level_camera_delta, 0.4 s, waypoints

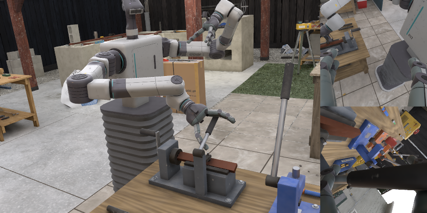R 175 465 1057, 62 46 -64, 76 -57 31, 123, tips 0 -72 144, 12 69 146, -12 68 146. L 176 189 1580, -66 62 -43, -54 1 84, 126, tips 0 75 145, 12 -74 147, -12 -74 147. Camera 704, -3 31 95, 100 9 0

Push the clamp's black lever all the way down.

R507521509473495523484t500526505i500492503m500500500 L504501500500500500500
